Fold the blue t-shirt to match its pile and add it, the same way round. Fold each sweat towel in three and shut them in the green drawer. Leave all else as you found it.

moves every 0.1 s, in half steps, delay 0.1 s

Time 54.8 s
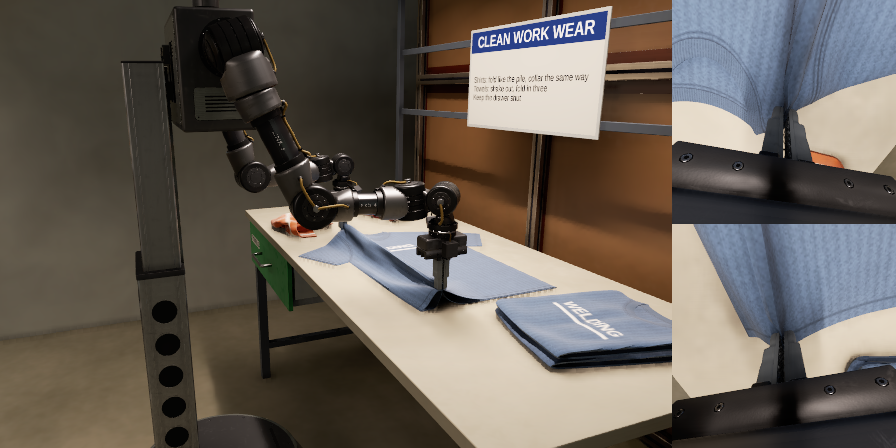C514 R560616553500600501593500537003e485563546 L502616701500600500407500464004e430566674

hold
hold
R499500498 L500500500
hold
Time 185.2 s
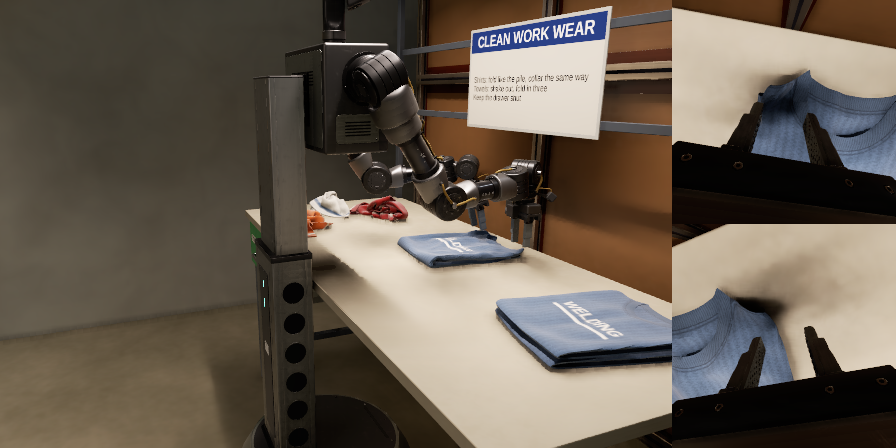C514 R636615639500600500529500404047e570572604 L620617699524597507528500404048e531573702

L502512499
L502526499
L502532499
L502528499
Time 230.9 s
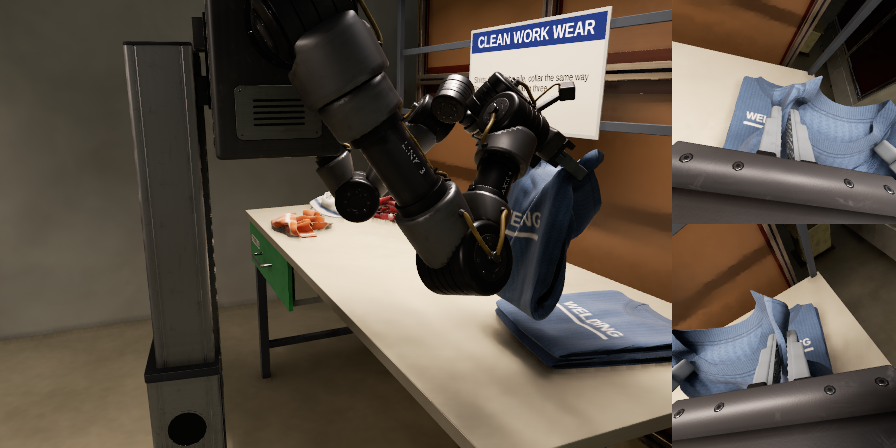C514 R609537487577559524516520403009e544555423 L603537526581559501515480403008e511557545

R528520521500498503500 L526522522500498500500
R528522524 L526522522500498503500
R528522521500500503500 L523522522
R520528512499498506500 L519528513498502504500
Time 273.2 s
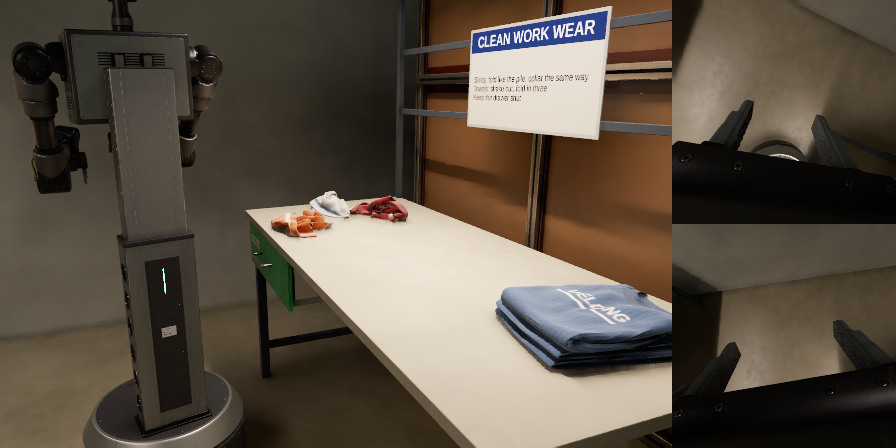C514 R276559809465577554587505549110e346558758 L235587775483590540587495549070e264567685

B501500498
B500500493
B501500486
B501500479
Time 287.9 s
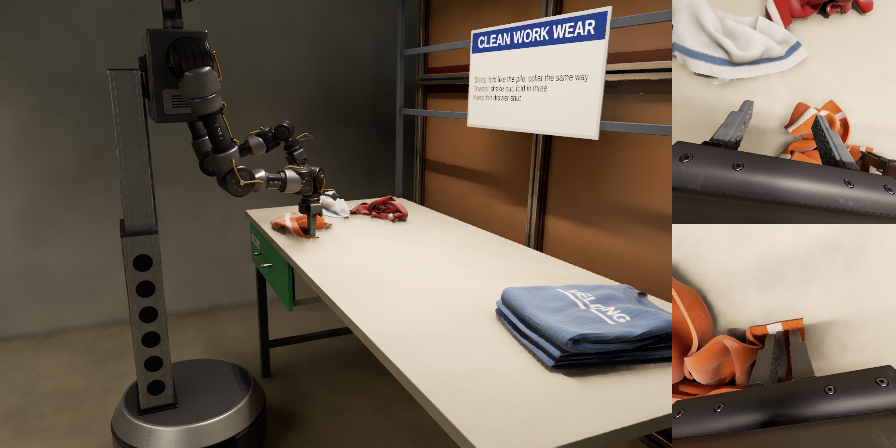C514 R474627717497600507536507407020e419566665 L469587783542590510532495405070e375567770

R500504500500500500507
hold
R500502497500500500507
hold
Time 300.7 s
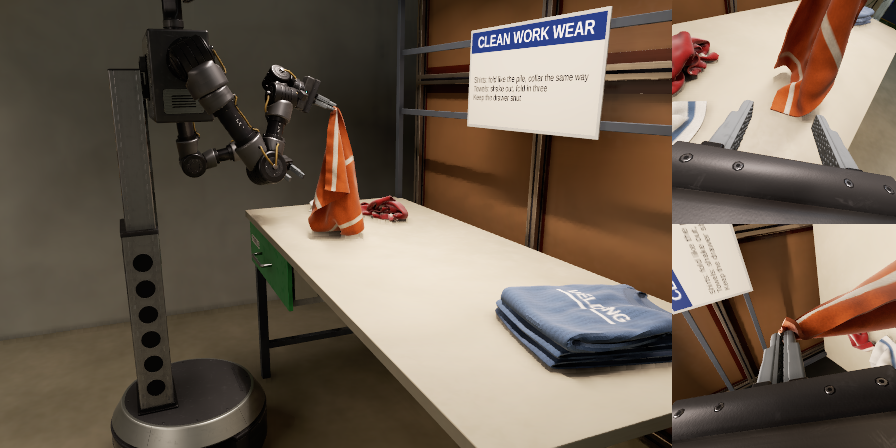C514 R496514713585542534461591485003e444558660 L458582763572545448441500419070e352569785

hold
hold
hold
hold
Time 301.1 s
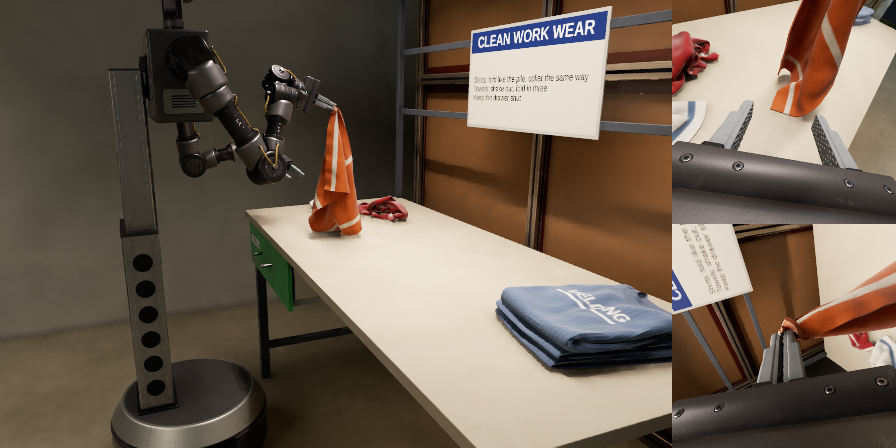C514 R496514713585542534461591485003e444558660 L458582763572545448441500419070e352569785

hold
hold
hold
hold
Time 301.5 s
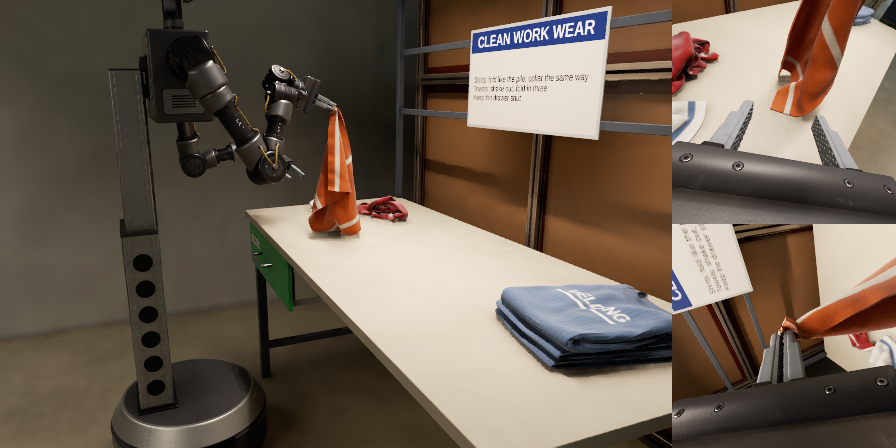C514 R496514713585542534461591485003e444558660 L458582763572545448441500419070e352569785

hold
hold
hold
hold
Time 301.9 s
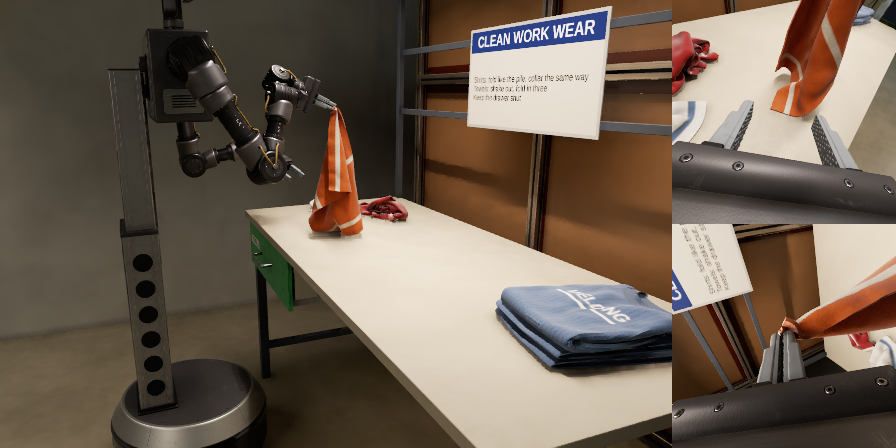C514 R496514713585542534461591485003e444558660 L458582763572545448441500419070e352569785

hold
hold
hold
hold
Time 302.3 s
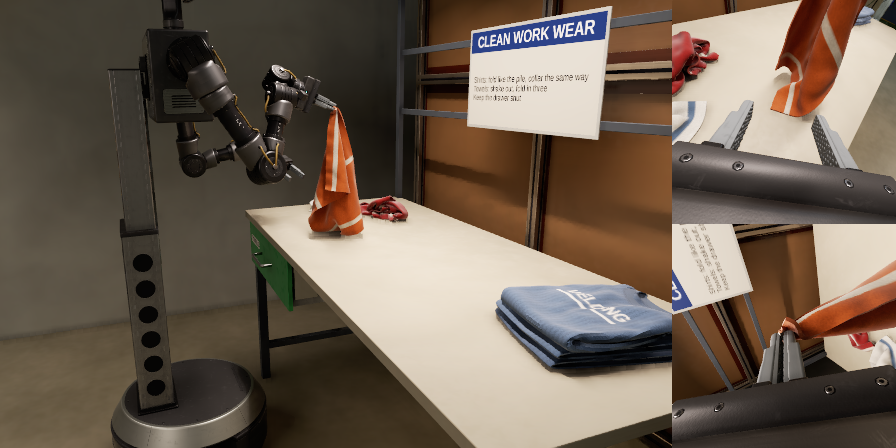C514 R496514713585542534461591485003e444558660 L458582763572545448441500419070e352569785

hold
hold
hold
hold
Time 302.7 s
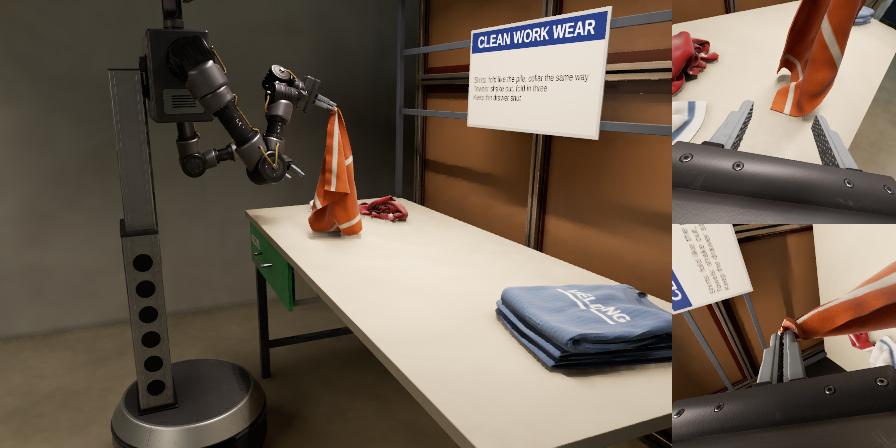C514 R496514713585542534461591485003e444558660 L458582763572545448441500419070e352569785

hold
hold
hold
hold
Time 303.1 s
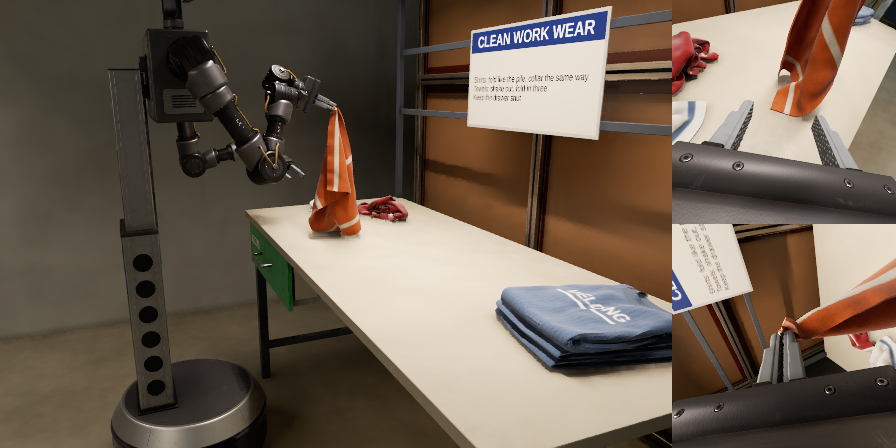C514 R496514713585542534461591485003e444558660 L458582763572545448441500419070e352569785

hold
hold
hold
hold
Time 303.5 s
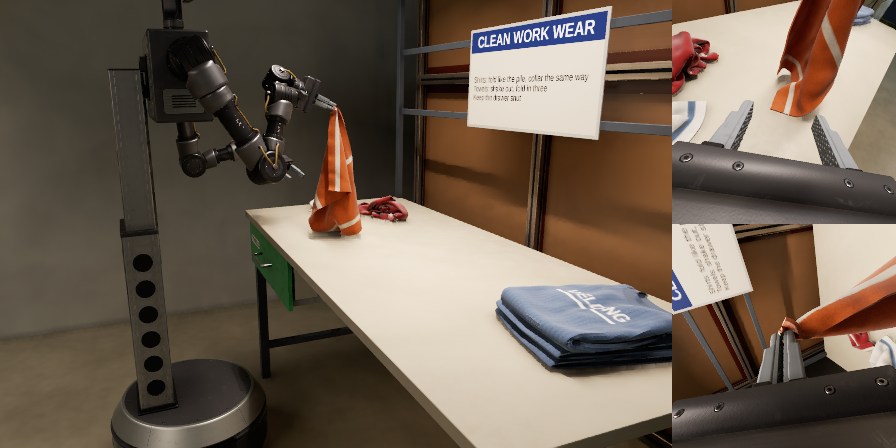C514 R496514713585542534461591485003e444558660 L458582763572545448441500419070e352569785

hold
hold
hold
hold
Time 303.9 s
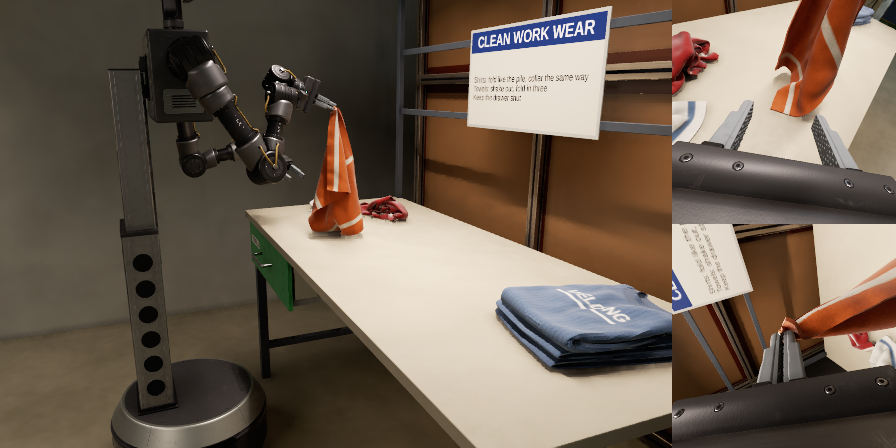C514 R496514713585542534461591485003e444558660 L458582763572545448441500419070e352569785

hold
hold
hold
hold
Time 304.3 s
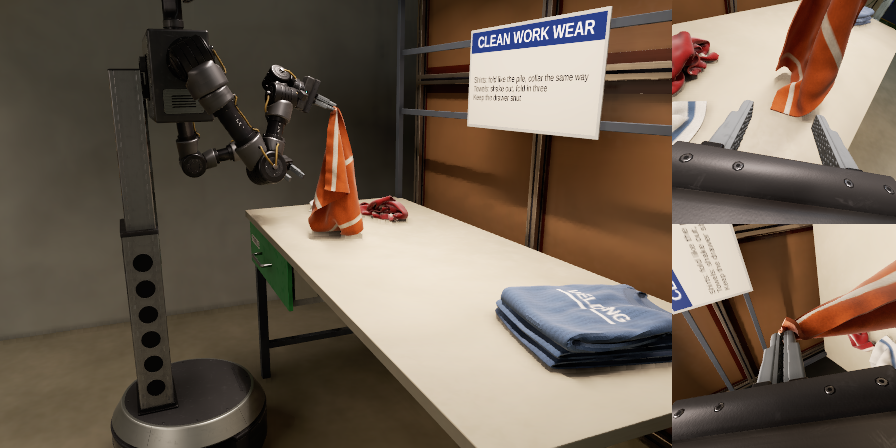C514 R496514713585542534461591485003e444558660 L458582763572545448441500419070e352569785

hold
hold
hold
hold
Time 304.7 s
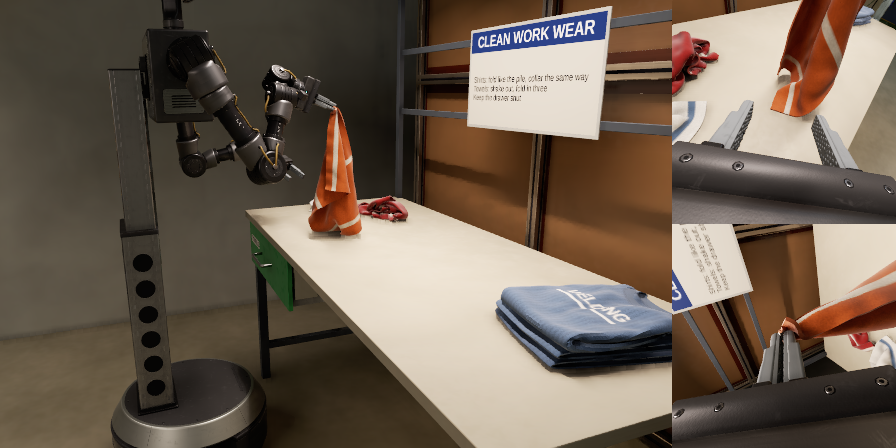C514 R496514713585542534461591485003e444558660 L458582763572545448441500419070e352569785

hold
hold
hold
hold
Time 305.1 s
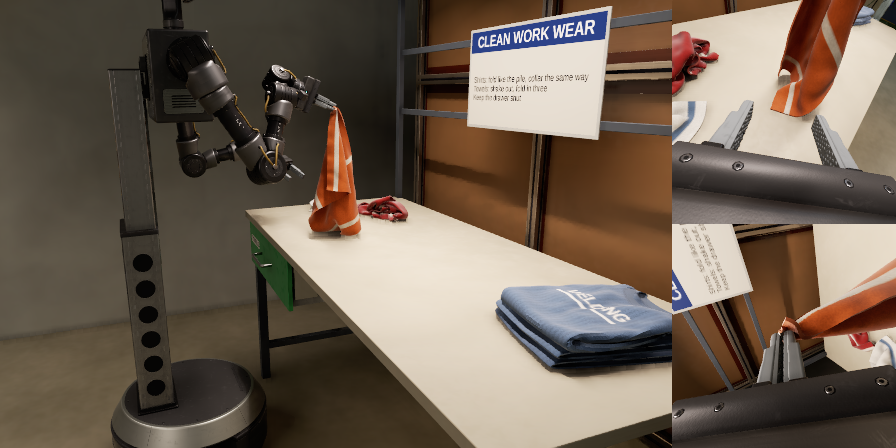C514 R496514713585542534461591485003e444558660 L458582763572545448441500419070e352569785

hold
hold
hold
hold
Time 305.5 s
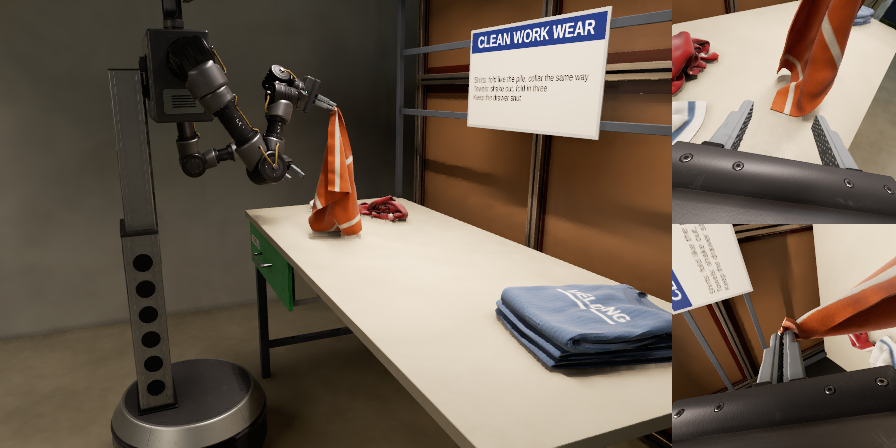C514 R496514713585542534461591485003e444558660 L458582763572545448441500419070e352569785

hold
hold
hold
hold
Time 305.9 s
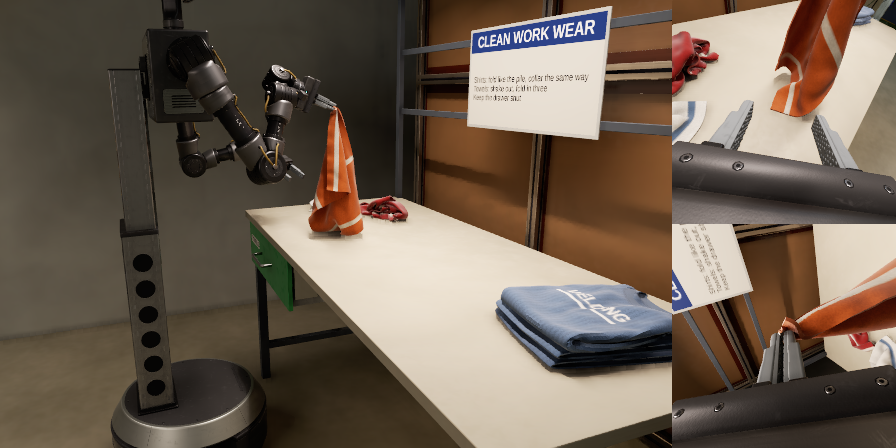C514 R496514713585542534461591485003e444558660 L458582763572545448441500419070e352569785

hold
hold
hold
hold
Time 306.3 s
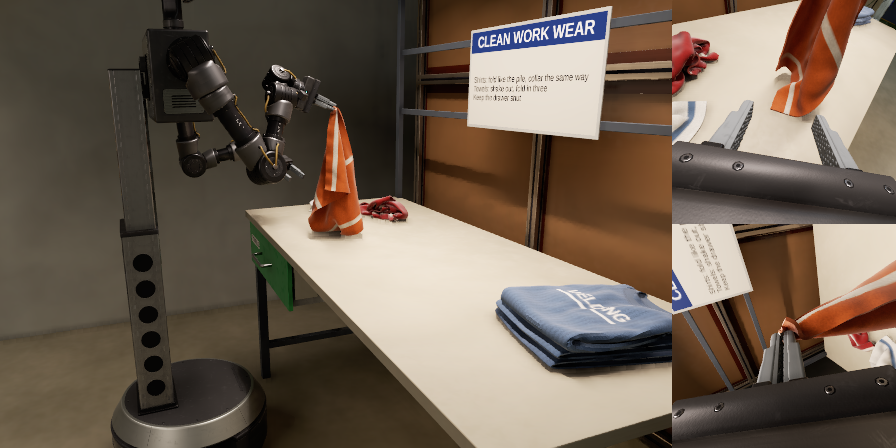C514 R496514713585542534461591485003e444558660 L458582763572545448441500419070e352569785

hold
hold
hold
hold
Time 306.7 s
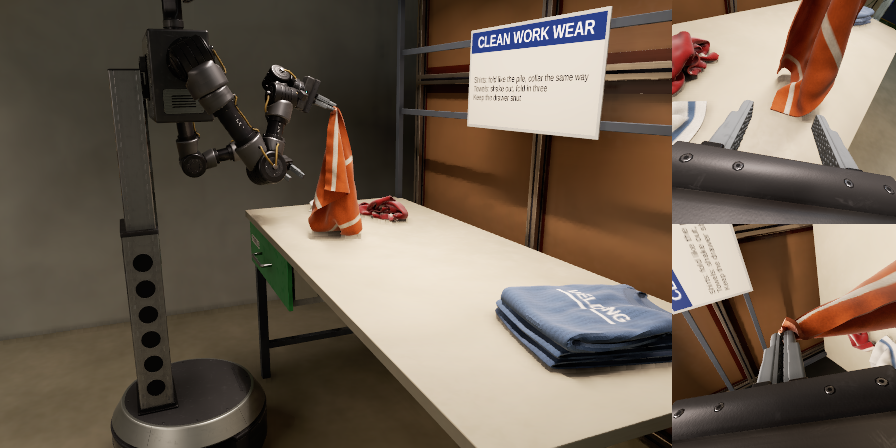C514 R496514713585542534461591485003e444558660 L458582763572545448441500419070e352569785

hold
hold
hold
hold
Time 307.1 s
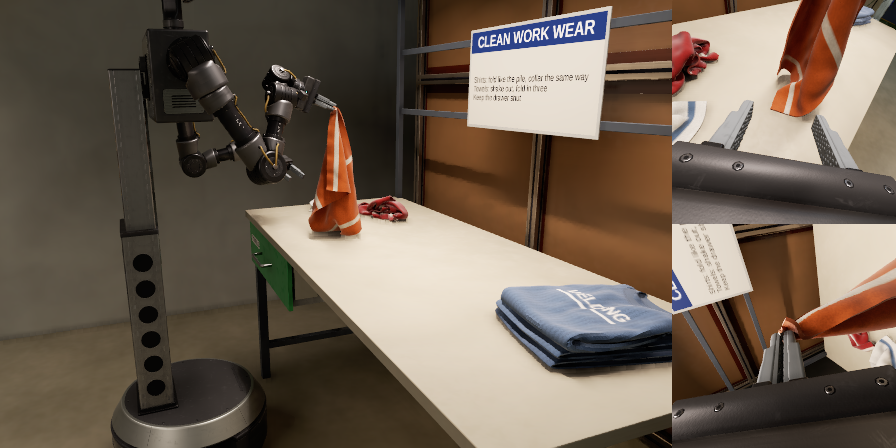C514 R496514713585542534461591485003e444558660 L458582763572545448441500419070e352569785

hold
hold
hold
hold
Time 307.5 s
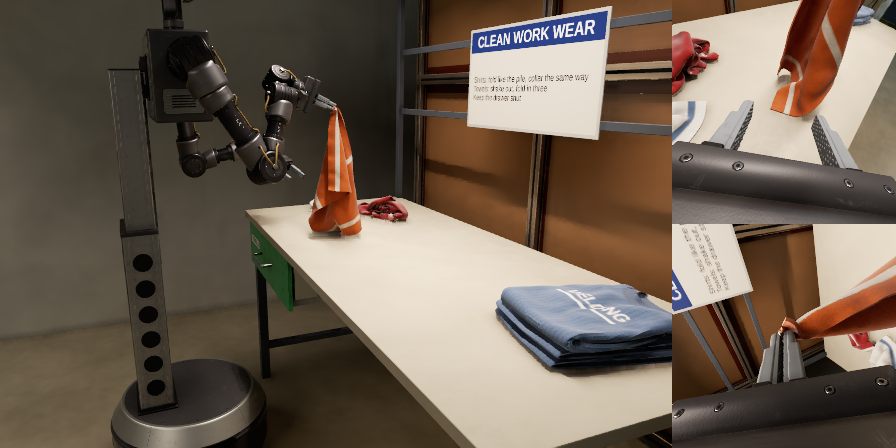C514 R496514713585542534461591485003e444558660 L458582763572545448441500419070e352569785

hold
hold
hold
hold
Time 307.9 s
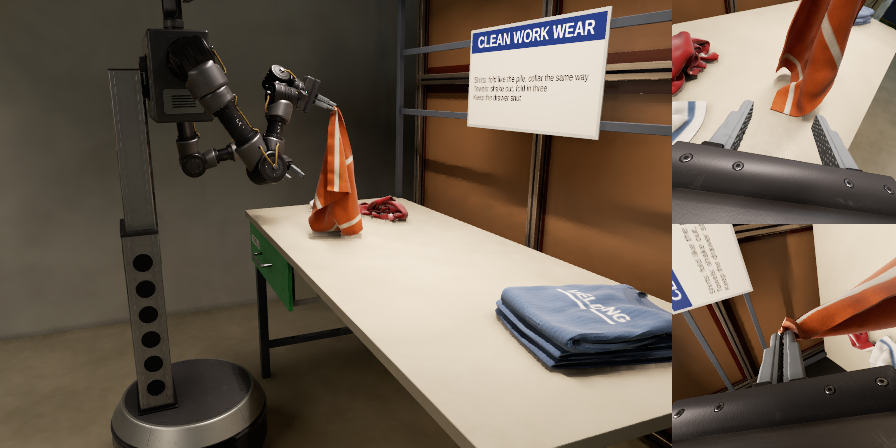C514 R496514713585542534461591485003e444558660 L458582763572545448441500419070e352569785

hold
hold
hold
hold
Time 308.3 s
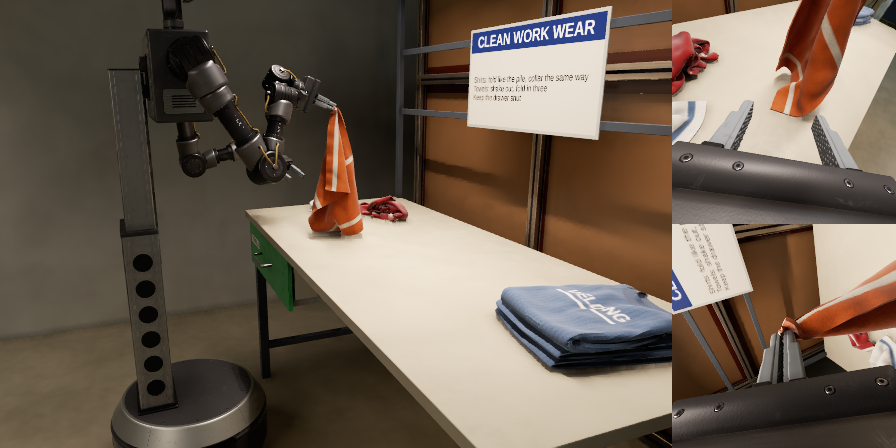C514 R496514713585542534461591485003e444558660 L458582763572545448441500419070e352569785

hold
hold
hold
hold
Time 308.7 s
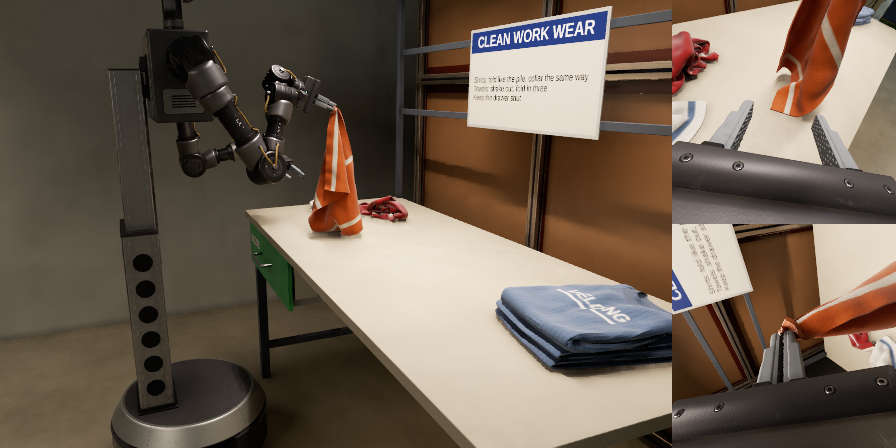C514 R496514713585542534461591485003e444558660 L458582763572545448441500419070e352569785

hold
hold
hold
hold
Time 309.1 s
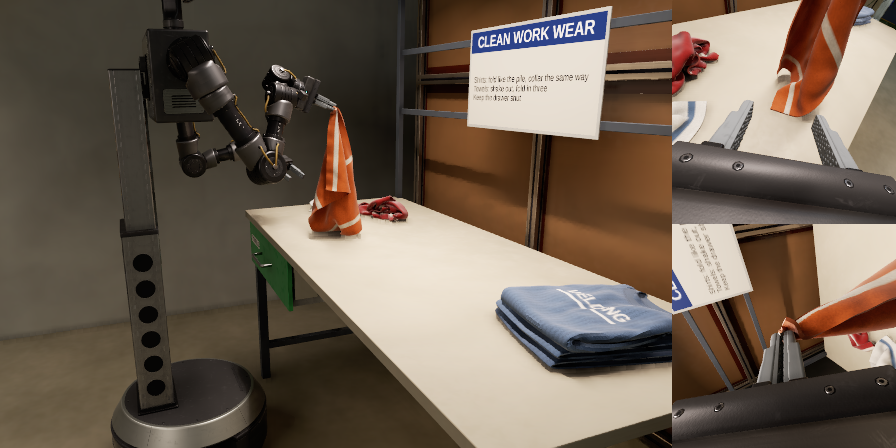C514 R496514713585542534461591485003e444558660 L458582763572545448441500419070e352569785

hold
hold
hold
hold
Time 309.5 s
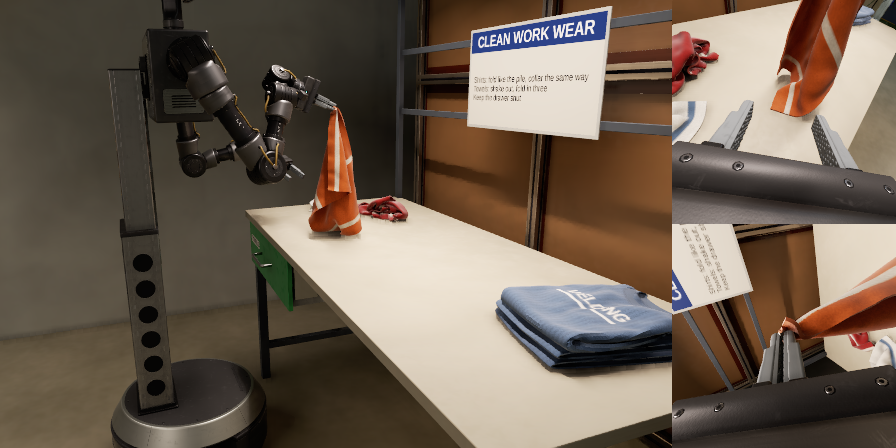C514 R496514713585542534461591485003e444558660 L458582763572545448441500419070e352569785

hold
hold
hold
hold
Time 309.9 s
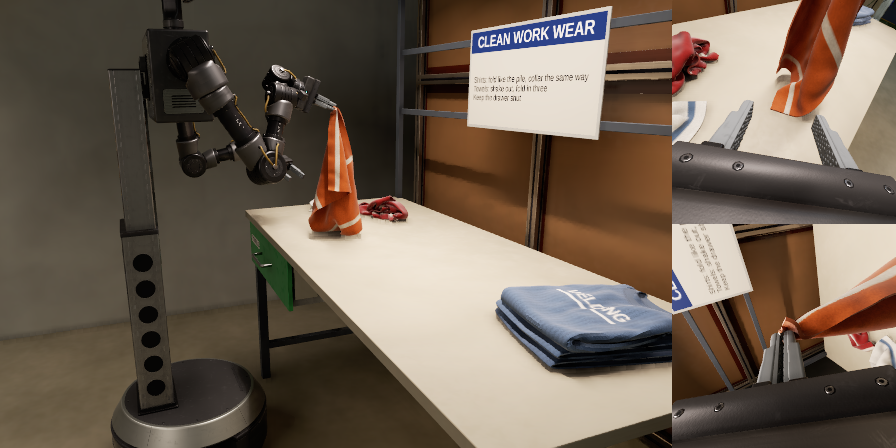C514 R496514713585542534461591485003e444558660 L458582763572545448441500419070e352569785

hold
hold
hold
hold
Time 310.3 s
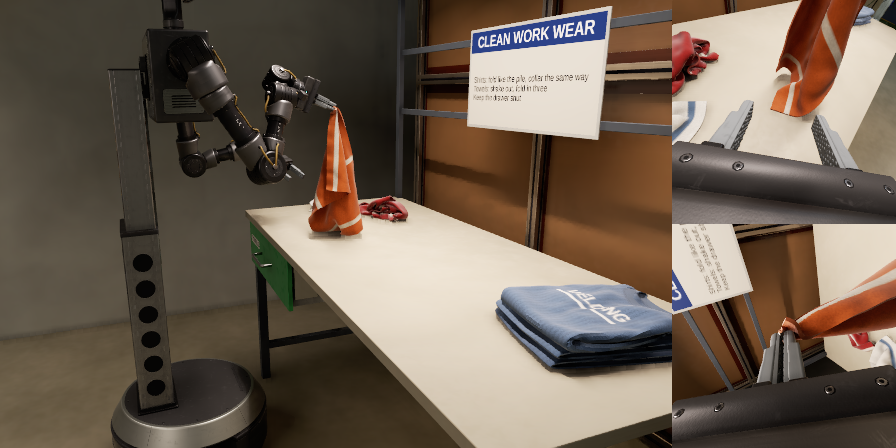C514 R496514713585542534461591485003e444558660 L458582763572545448441500419070e352569785

hold
hold
hold
hold
L500500500e492494528
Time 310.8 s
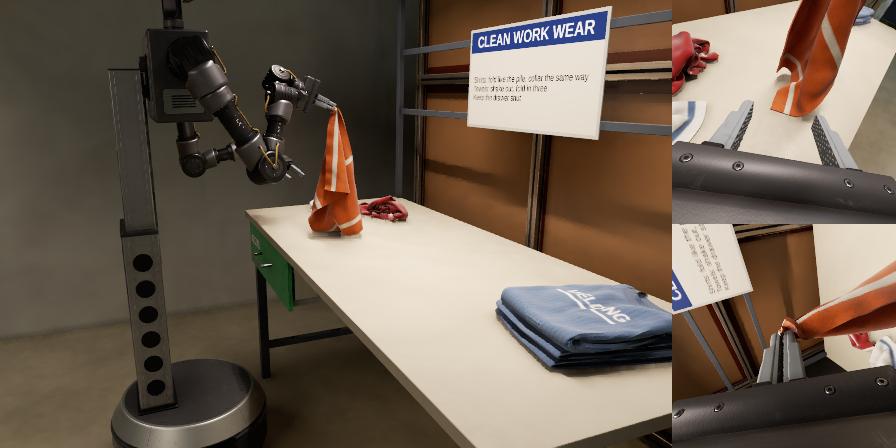C514 R496514713585542534461591485003e444558660 L458582763572545448441500419070e352569785

Le482484559
Le478478578
Le483472579
Le488468580
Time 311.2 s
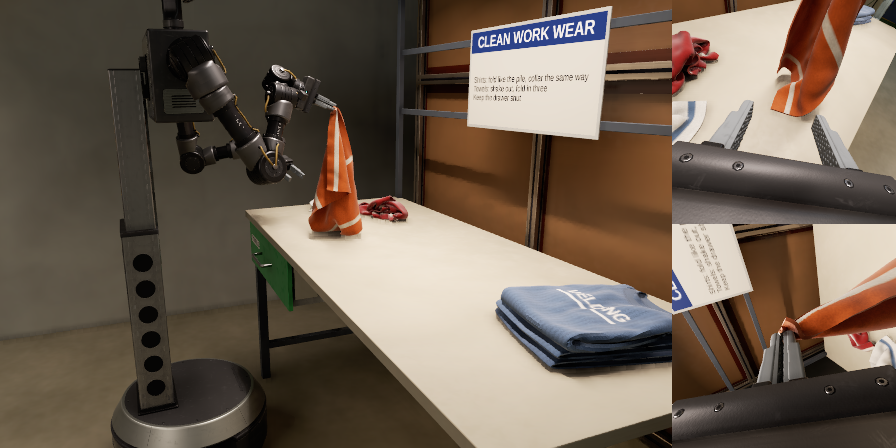C514 R496514713585542534461591485003e444558660 L458582763572545448441500419070e349566795

Le494464578
Le499462574
Le505460571
Le509458568
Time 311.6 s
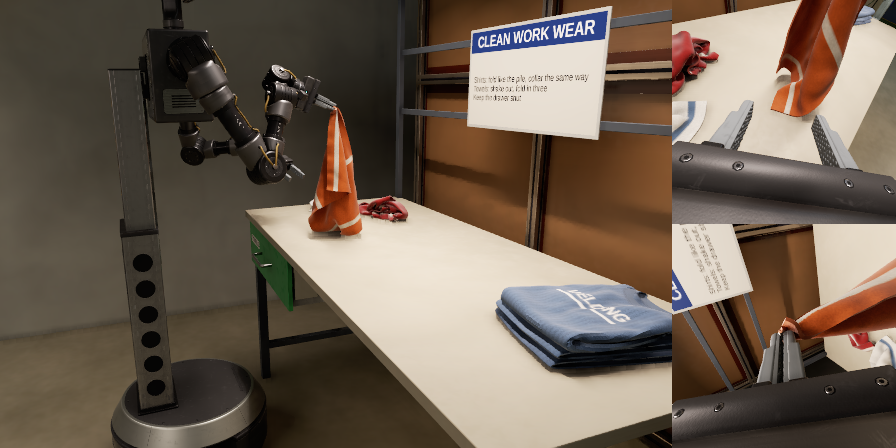C514 R496514713585542534461591485003e444557660 L458582763572545448441500419070e348559811

Le514456564
Le519456557
Le522454555
Le526454551
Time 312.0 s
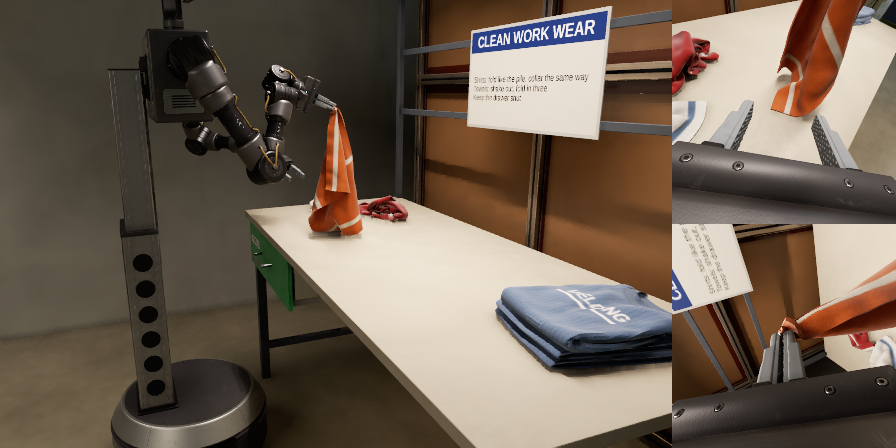C514 R496514713585542534461591485003e444558660 L458582763572545448441500419070e350550825

Le528454547
Le532454541
Le533454537
Le535456533
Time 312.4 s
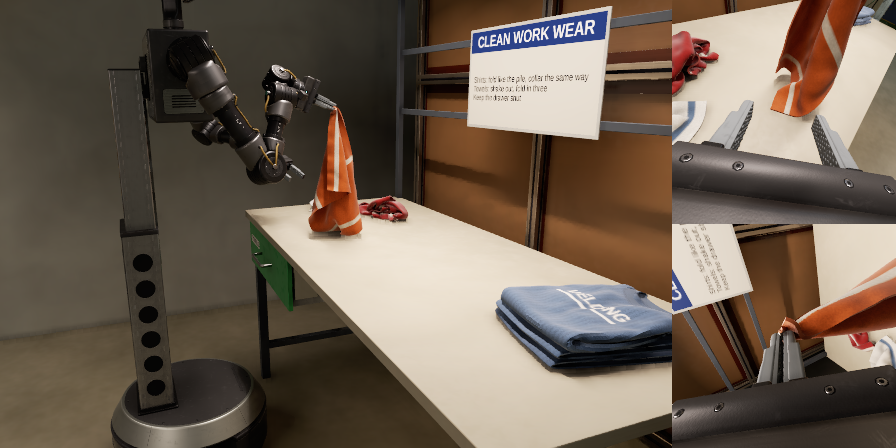C514 R496514713585542533461591485003e444557660 L458582763572545448441500419070e356541834

L500500500e536458528
Le537458526
Le539458522
Le542458520
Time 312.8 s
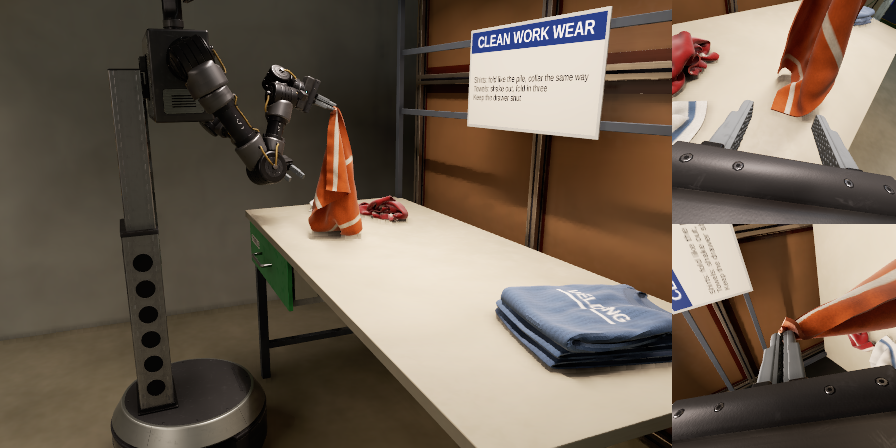C514 R496514713585542534461591485003e444557660 L458582763572545448441500419070e363532841

Le542458517
Le544460513
Le545460510
Le549458506
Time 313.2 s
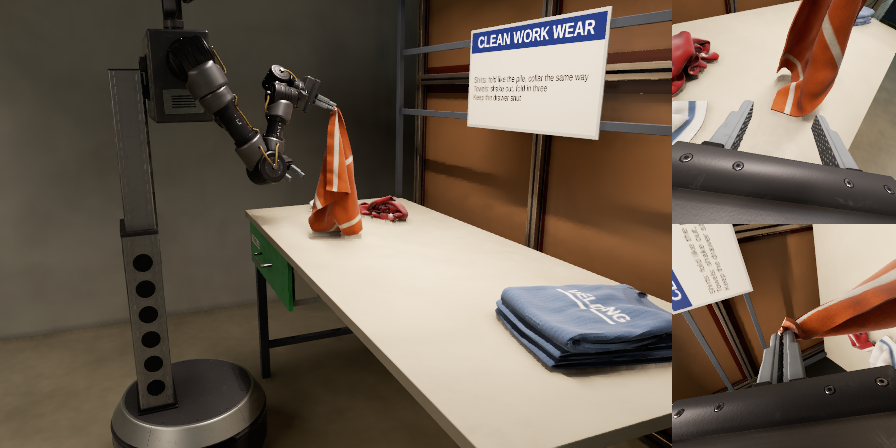C514 R496514713585542533461591485003e444558660 L458582763572545447441500419070e372523844

Le551460502
L500498484500496500470e545480491
L501496455500488497500e534520475
L501492429499484496500e527550460
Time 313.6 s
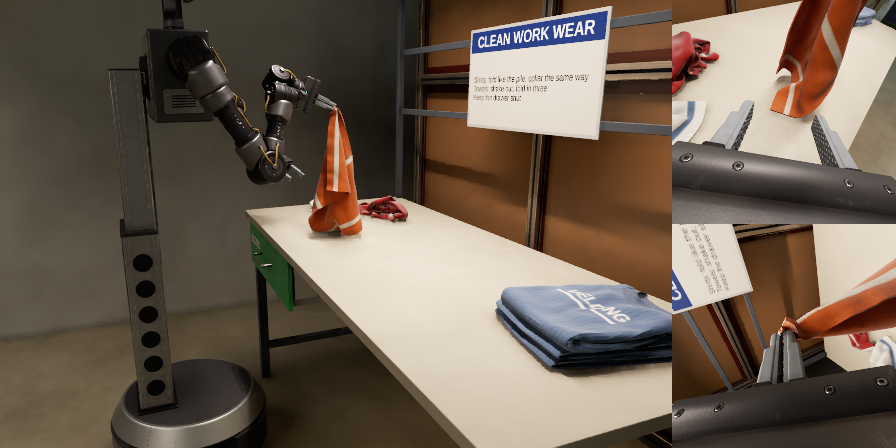C514 R496514713585542533461591485003e444557660 L458582761573545449443500418061e382516844

L499492420497482497500
L500492422497482497500
L500492422497480497500
L507492421499480496500e519580417
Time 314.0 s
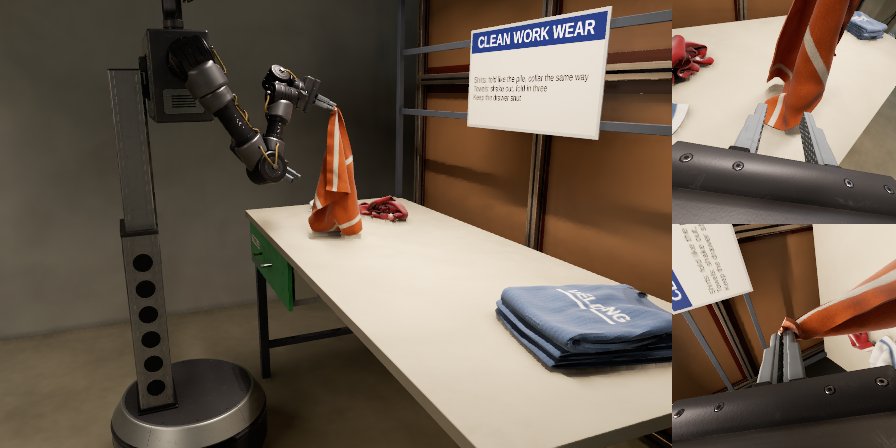C514 R496514713585542533461591485003e444557660 L459581745580542458454500411040e387528835

L519494414500478497500e527582397
L531494412500478500500e530578382
L533494408500476500500e525576367
L533494408500476500500e524568353
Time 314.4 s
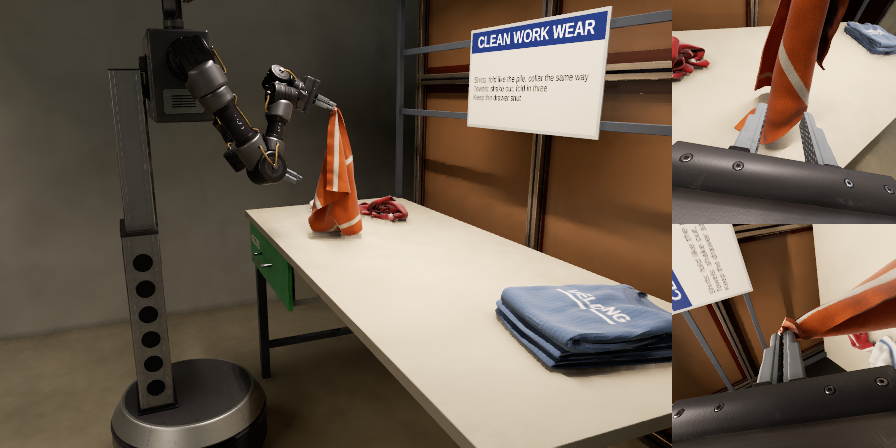C514 R496514713585542533461591485003e444557660 L463579727586541471468500405040e392544815

L530494408500476500500e522554347
L538494414502476499500e521536350
L553496423502478499500e523518362
L564498426502478499500e526502372
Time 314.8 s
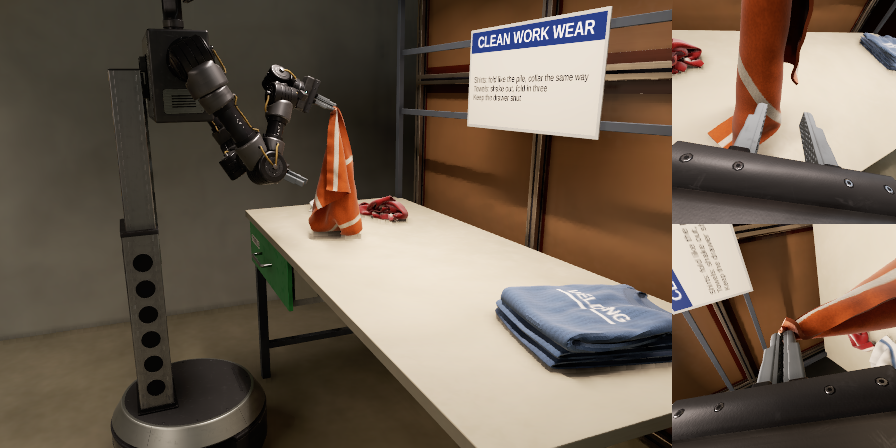C514 R496514713585542533461591485003e444557660 L469578711589541484482500402040e397555785

L566500430500478500500e537484378
L552498447500484500500e537474413
L527498473e524482457
L506500495500498500500
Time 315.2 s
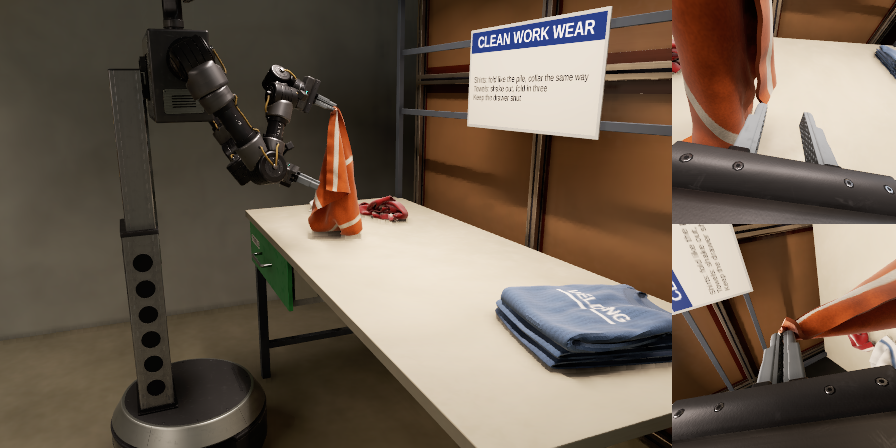C514 R496514713585542534461591485003e444557660 L483578696591541497497500400040e404553761

hold
hold
hold
hold
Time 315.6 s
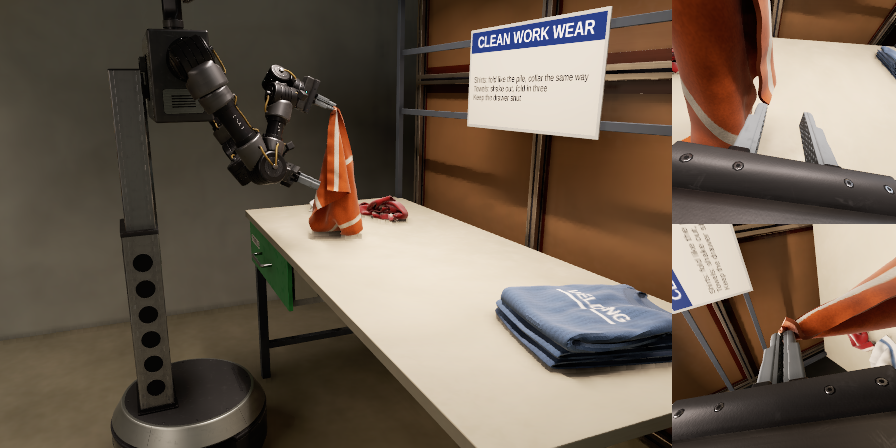C514 R496514714585542533461591485003e444558660 L483578696591541498497500400040e404553760

hold
hold
hold
hold
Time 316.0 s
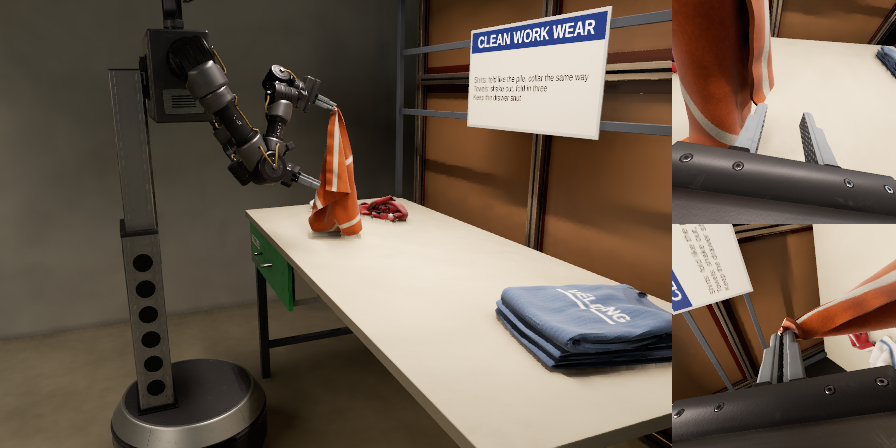C514 R496514713585542534461591485003e444558660 L483578696591541497497500400040e404553760

hold
hold
hold
hold
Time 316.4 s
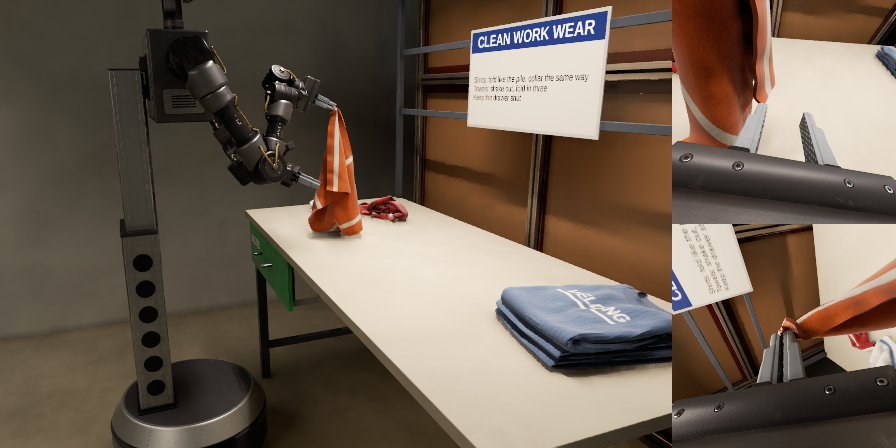C514 R496514713585542534461591485003e444558660 L483578696591541497497500400040e404553760

hold
hold
hold
hold
hold
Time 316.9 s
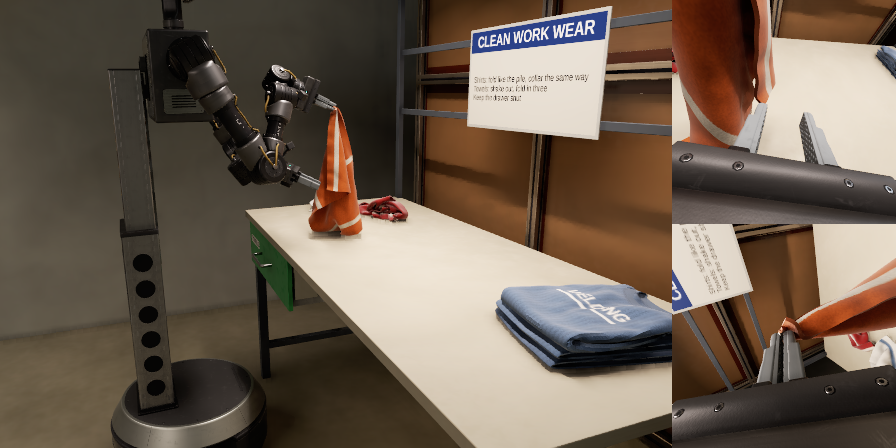C514 R496514713585542534461591485003e444558660 L483578696591541497497500400040e404553760

hold
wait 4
L503498510500504500500
L508498519500508497500
L510498525500510497500
